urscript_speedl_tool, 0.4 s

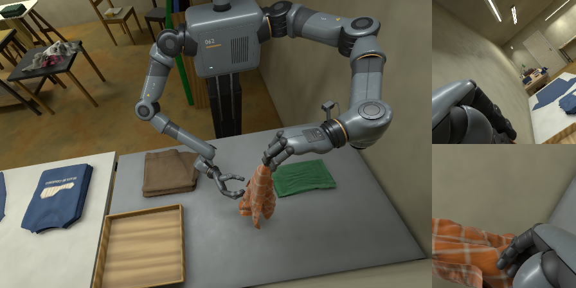R 24 790 318, 96 -23 -14, -8 25 -96, 33, tips 17 22 124, 26 72 125, 6 72 124, -15 72 121. L 91 447 249, -57 81 -13, 80 58 17, 0, tips 13 -43 123, 24 -50 125, 6 -54 126, -13 -48 121. Base. Camera 999, -9 82 56, 99 10 0

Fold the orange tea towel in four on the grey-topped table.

speedl(in_tool([0.000, -0.015, 0.042, -0.24, 0.08, 0.15]), a=5) # right
rq_move(168) # right
set_thumb([0.000, 0.000, 0.000]) # right
set_index([0.000, 0.000, 0.000]) # right
set_middle([0.000, 0.000, 0.000]) # right
set_ring([0.000, 0.000, 0.000]) # right
speedl(in_tool([0.000, 0.000, 0.000, 0.00, 0.00, 0.00]), a=5) # left
rq_move(255) # left
set_thumb([0.000, 0.000, 0.000]) # left
set_index([0.000, 0.000, 0.000]) # left
set_middle([0.000, 0.000, 0.000]) # left
set_ring([0.000, 0.000, 0.000]) # left
set_base([0.000, 0.000, 0.000])
